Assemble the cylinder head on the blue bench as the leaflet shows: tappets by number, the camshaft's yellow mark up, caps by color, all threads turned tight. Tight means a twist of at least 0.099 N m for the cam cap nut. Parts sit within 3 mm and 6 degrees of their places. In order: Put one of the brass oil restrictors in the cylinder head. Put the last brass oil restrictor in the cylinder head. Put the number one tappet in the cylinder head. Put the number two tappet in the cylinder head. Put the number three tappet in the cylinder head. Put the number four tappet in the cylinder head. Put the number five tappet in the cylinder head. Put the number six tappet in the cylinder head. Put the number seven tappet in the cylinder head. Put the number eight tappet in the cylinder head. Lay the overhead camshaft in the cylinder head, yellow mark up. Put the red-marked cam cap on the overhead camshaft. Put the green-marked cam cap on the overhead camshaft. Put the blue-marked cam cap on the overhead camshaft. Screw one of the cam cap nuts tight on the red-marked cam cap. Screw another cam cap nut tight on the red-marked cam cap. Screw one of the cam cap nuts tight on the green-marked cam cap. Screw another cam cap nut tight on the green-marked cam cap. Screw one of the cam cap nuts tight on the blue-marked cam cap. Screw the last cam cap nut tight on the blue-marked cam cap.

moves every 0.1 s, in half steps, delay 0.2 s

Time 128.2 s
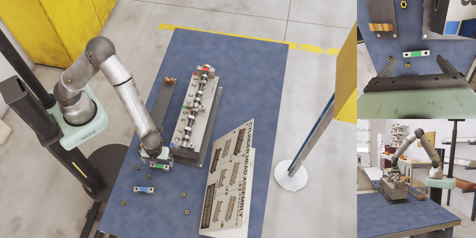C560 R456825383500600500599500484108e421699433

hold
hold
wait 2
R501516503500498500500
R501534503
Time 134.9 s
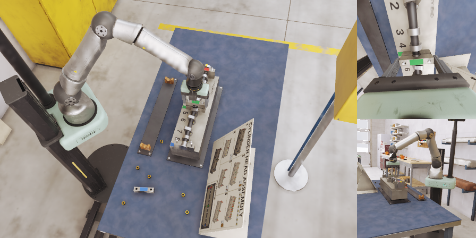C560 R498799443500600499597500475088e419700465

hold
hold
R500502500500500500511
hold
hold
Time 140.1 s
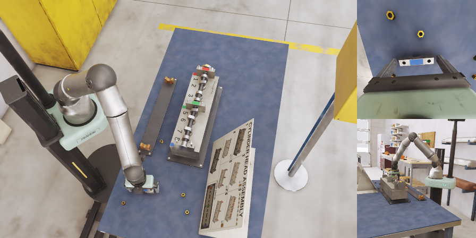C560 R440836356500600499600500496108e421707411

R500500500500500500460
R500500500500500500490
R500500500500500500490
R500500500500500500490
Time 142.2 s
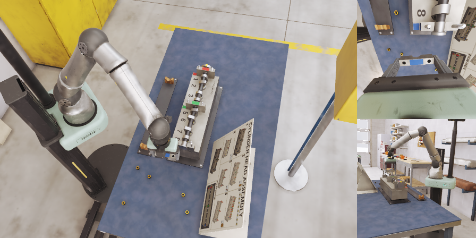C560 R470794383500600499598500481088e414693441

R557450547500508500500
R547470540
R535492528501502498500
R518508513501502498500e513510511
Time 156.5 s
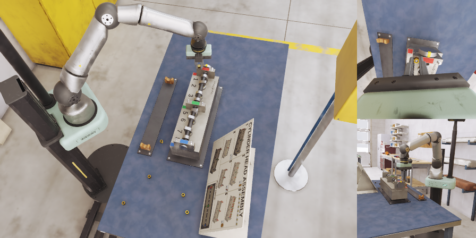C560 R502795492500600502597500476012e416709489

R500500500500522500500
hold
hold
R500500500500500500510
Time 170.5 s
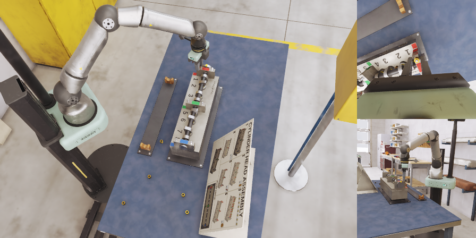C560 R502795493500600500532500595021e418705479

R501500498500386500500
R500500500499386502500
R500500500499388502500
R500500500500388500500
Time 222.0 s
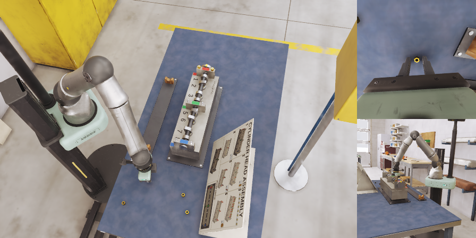C560 R444838372500600500501500600031e420704416

R500500500500500500469
hold
hold
hold
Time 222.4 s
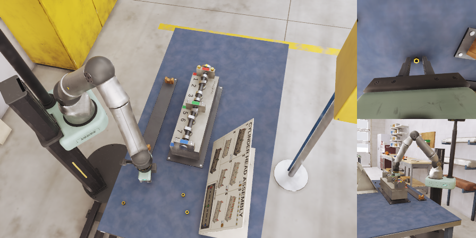C560 R444838372500600500501500600015e420704416

hold
hold
R502470501500486500500
R505438507500468500500
R513420524500446500500
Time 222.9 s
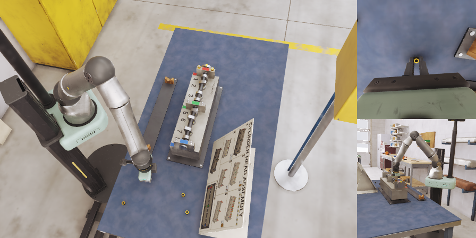C560 R444837372500600500499500600012e420704416

R525418541499428502500
R536426559499414502500
R542436569502406501500
R548444576502408501500
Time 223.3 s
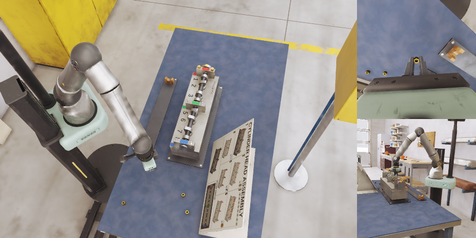C560 R450818381500600499446501584012e408692425

R550450580500414500500
R551454582500418500500
R551454582500418500500
R551454582500418500500
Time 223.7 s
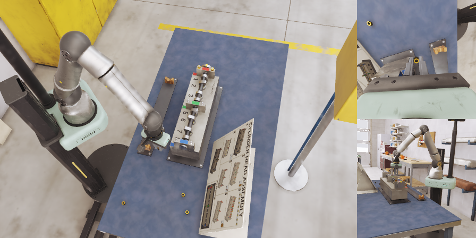C560 R461806399500600499405500531012e401687431

R550454584502420501500
R551454582502420501500
R551454582500420500500
R551456582500420500500
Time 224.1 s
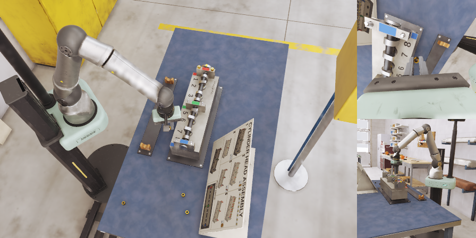C560 R472796417500600500405500469012e400686435

R552456581500418500500
R550458580502416501500
R545466573502420501500
R537486558500442500500
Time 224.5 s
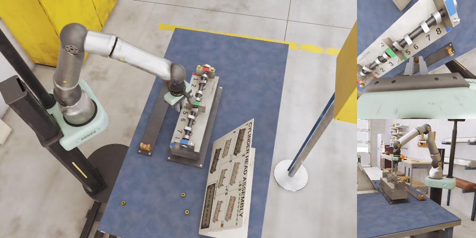C560 R483786435500600499443499418012e403687438

R526502543500464500500
R515514525
R505518507501496498500
R500512500
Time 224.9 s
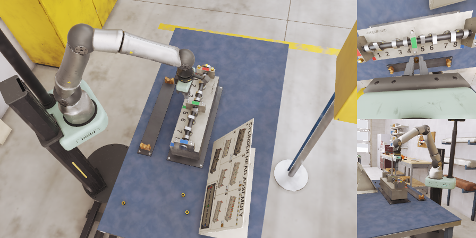C560 R490785445499600499471499404012e407689439

hold
hold
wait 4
R499514497
R499528497
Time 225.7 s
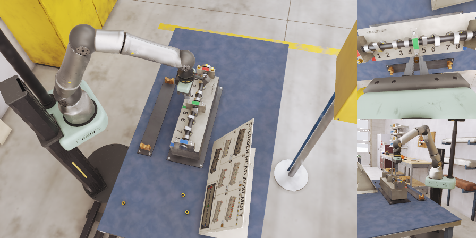C560 R490787445500600500471500404012e408690439

R501526498
R500516500
R500512500
R500512500
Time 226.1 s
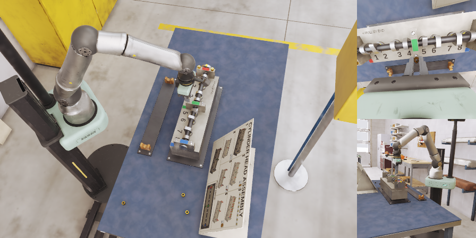C560 R489791445500600500471500404012e409691439

R500516500
R500518500
hold
hold
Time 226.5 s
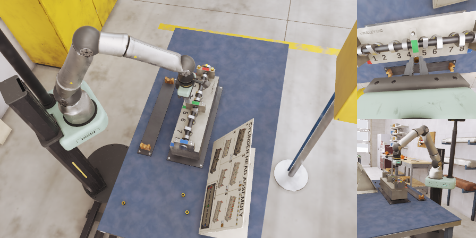C560 R490794445500600500471500404012e411691439

R498506499500546500500
R500506500500592500500
R500506500500608500500
R500506500500608500500
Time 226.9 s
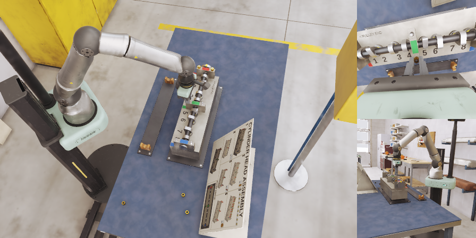C560 R490794445500600500449500414012e411691441

R500506500500608500500e502502532
R500506500500610500500
R501506498500610500500
R501506498500608500500
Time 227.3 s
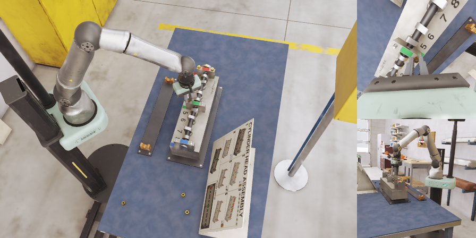C560 R490794445501600500405500469012e411691445

R501504498499608502500
R501504498499610502500
R501504498500610500500
R499504497500610500500
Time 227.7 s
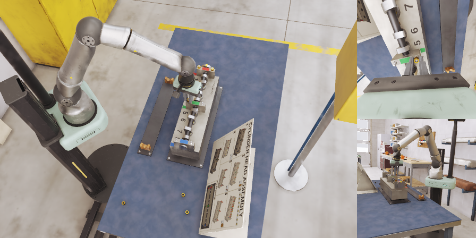C560 R490794445500600500418500558012e411692452

R499504497500608500500
R499504497500608500500
R499504497500610500500
R499504497500610500500
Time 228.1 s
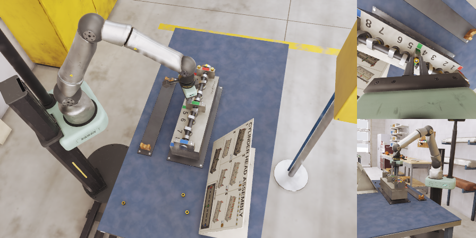C560 R490795445500600500477500597012e411692456

R499502497500608500500
R499502497500608500500
R498502499500610500500e504510538
R498502499500610500500
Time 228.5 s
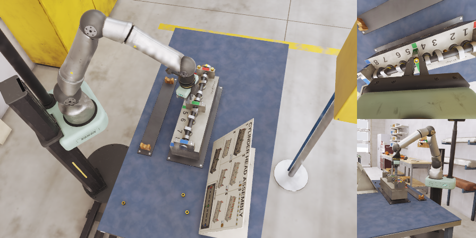C560 R490795445500600500565500576012e412694463

R498502499500608500500
R498502499500608500500
R498502499500608500500
R498502499500608500500
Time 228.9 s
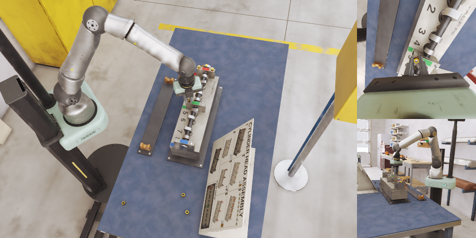C560 R490795445500600500600500503012e412696471

R498502499500608500500
R498500499500602500500
R498500499500564500500
hold
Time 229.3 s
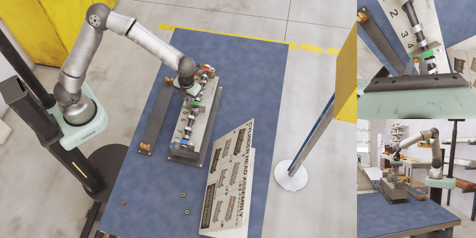C560 R490795445501600500577500436012e413699476

hold
hold
R498500499500500500510
R498500499500500500509
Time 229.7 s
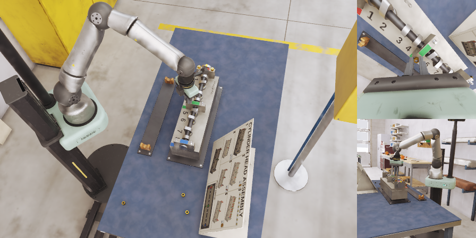C560 R490795445501600500556500417012e413700479

hold
hold
R502500501499472502500
R502500501499426502500
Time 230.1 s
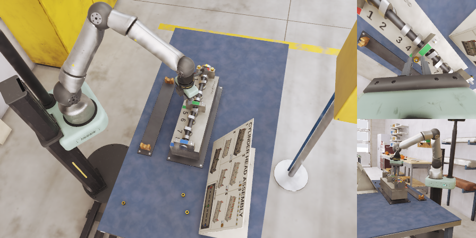C560 R489795445501600500556500417021e413700479

R501500498500396500500
R499500497500388500500
R500500500500388500500e497486470
R502500501500386500500
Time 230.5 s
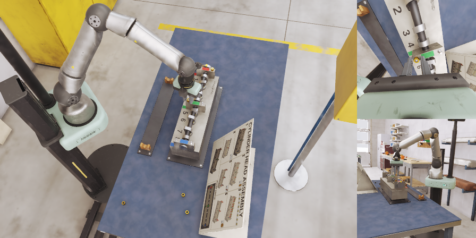C560 R490795444500600500596500472021e413697472

R502500501500386500500
R500498500500388500500
R500498500499388502500
R500500500499388502500
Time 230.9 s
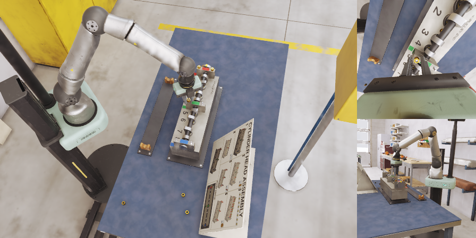C560 R490795445500600500583500556021e412694465

R502500501500388500500
R500500500500386500500
R499500502500386500500
R499500502500388500500
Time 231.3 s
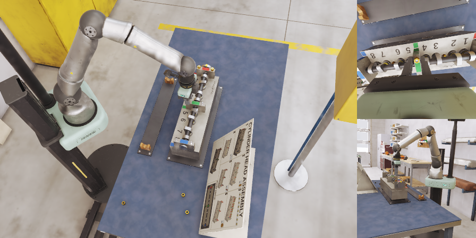C560 R490795445500600499510501599021e411693458

R500500500499388502500
R500500500499388502500
R500500500500386500500
R498498499500386500500
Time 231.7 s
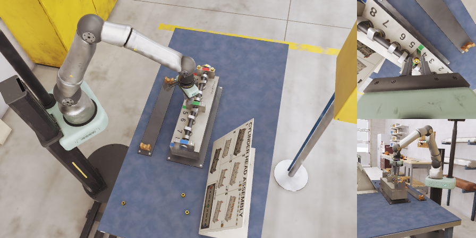C560 R490795445500600499431501572021e411692452

R500498500500388500500
R500500500500388500500
R500500500499388502500
R500500500499386502500e502502483
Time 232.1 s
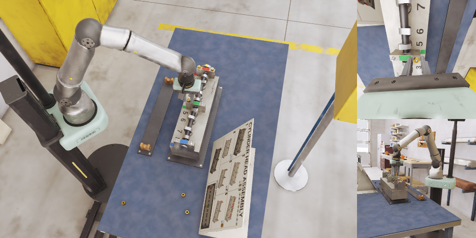C560 R490794445501600499400501504021e411691448

R500502500502386501500
R500500500502388501500
R501500498500414500479
R500500500500460500500
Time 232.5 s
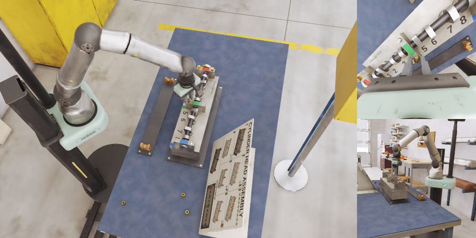C560 R490794445500600500441500419021e411691441

R498500499500490500500
hold
R498500499500528500500
R498500499500574500500
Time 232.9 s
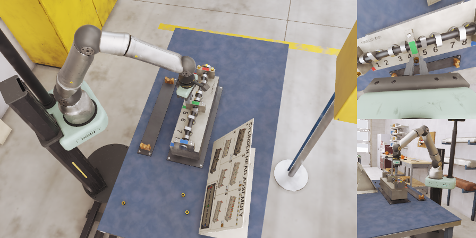C560 R490794445500600500457500410012e411691440

R498500499500604500500
R498500499500614500500
R498500499500616500500
R498500499500614500500
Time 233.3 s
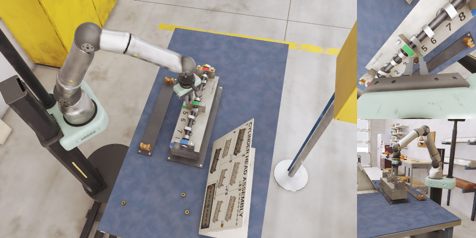C560 R490794445500600500409500458012e411691444

R498500499500612500500
R500500500500614500500
R500500500500614500500
R500500500500612500500
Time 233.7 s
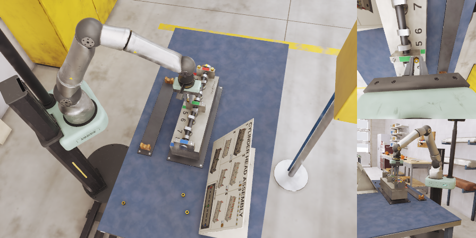C560 R490794445500600500410500543012e411691450

R500500500500612500500
R500500500500614500500
R500500500500614500500
R500500500500614500500e501506534
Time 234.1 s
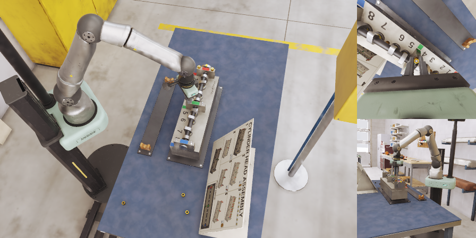C560 R490794445500600500475500597012e411692455

R501500498500612500500
R501500498500612500500
R501500498500614500500
R501500498498614499500
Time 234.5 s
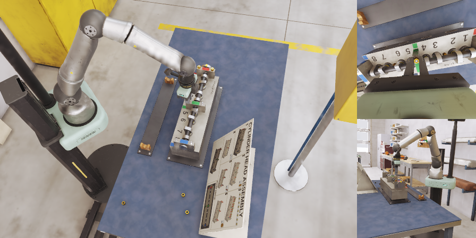C560 R490795445500600500549500587012e411693461

R501500498498612499500
R499500497500612500500
R499500497500612500500
R499500497498612499500e504518542
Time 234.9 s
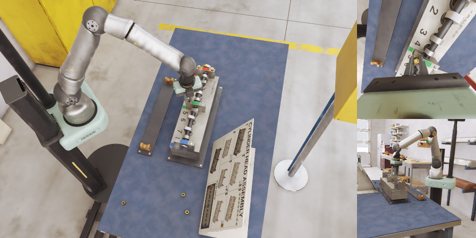C560 R490795445500600500600500508012e412696469

R499500497498614499500
R499500497498614499500
R499500497500586500500
R498500499500540500500
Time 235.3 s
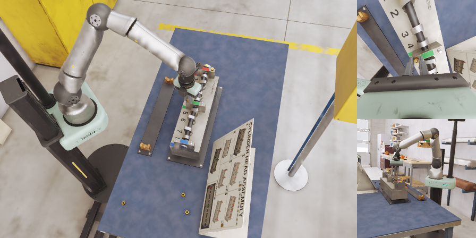C560 R490795445500600500570500429012e413700478

R498500499498510499500
hold
hold
R498500499499498502510
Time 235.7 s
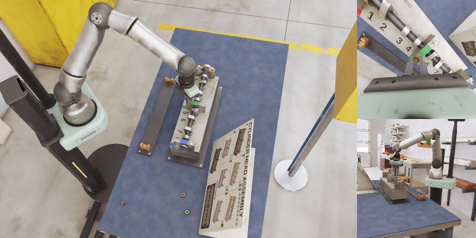C560 R490795445501600500556499417012e413701480

R498500499499498502509
hold
R500502500500500500500
R500502500500474500500
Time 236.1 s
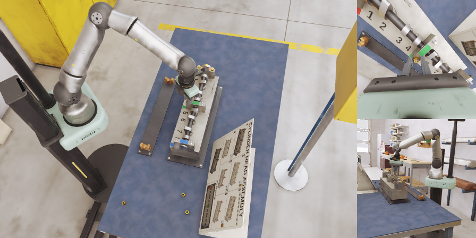C560 R490795445500600499556500417021e414701480

R500500500500428500500
R500498500500396500500
R500500500500388500500
R500500500500388500500
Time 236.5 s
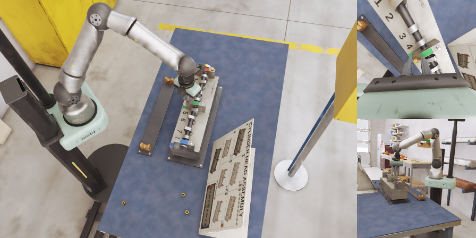C560 R490795445500600500588500452021e413698475

R500500500499388502500
R500500500499386502500
R500500500500386500500
R498498499502386501500
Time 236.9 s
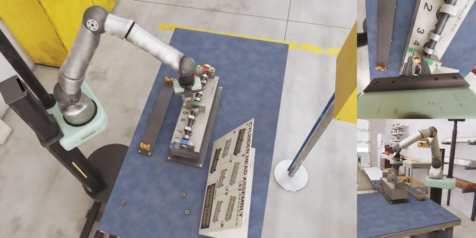C560 R490795445500600499593500536021e412695467

R500498500500388500500
R500500500500388500500
R500500500499386502500
R501500498499388502500e501498480
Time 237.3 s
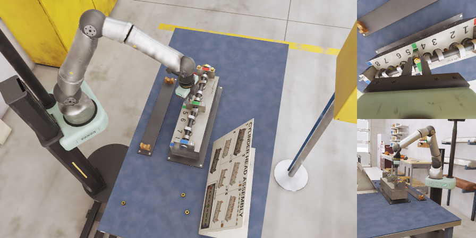C560 R490795445500600500532500595021e411693459

R500500500500388500500
R500500500500388500500
R500500500500386500500
R500500500500386500500
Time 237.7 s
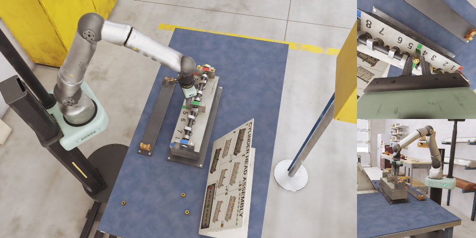C560 R490795445500600500458500591021e411692455

R500500500500386500500
R500500500499388502500
R500500500499388502500
R500500500500386500500
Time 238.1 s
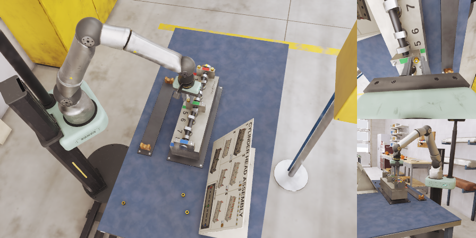C560 R490795445500600499401500515021e411691448

R500500500500386500500
R500500500500388500500
R500500500500388500500
R500500500500414500479
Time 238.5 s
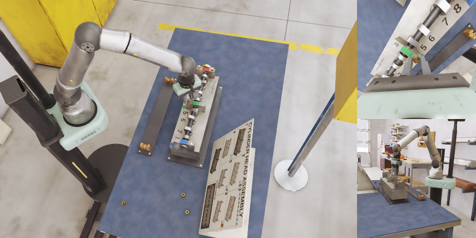C560 R490795445500600499418500442021e411691444

R500500500500460500500
hold
R498500499502500501500
R498500499502526501500
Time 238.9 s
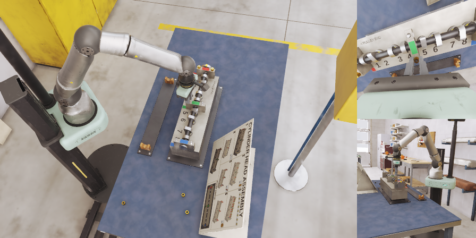C560 R490795445500600499456500410012e411692440

R498500499500572500500
R498500499500604500500
R498500499500614500500
R498500499500614500500
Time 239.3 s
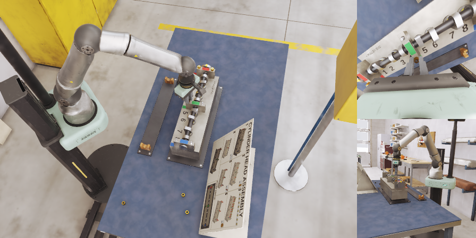C560 R490795445500600500421500439012e411691442

R498500499500614500500
R498500499500616500500
R498500499500616500500e501502534
R498500499500614500500
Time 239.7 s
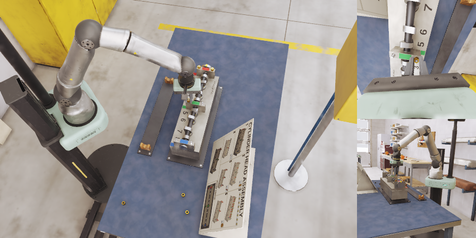C560 R490795445501600500403501522012e411691448

R498502499499614502500
R498502499500614500500
R498502499500614500500
R498502499500612500500
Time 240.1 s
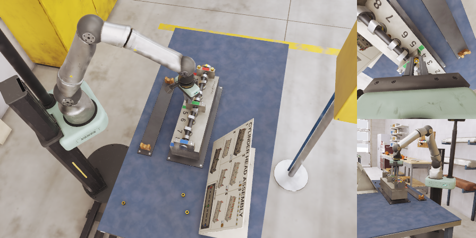C560 R490795445501600500455500589012e411692454

R498502499500612500500
R498502499500614500500
R498502499500614500500
R498502499500614500500
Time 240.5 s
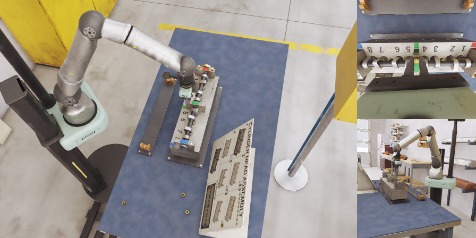C560 R490795445501600500529500596012e411693459

R498502499500612500500
R498500499500612500500
R498500499500614500500
R498502499500614500500e507518541
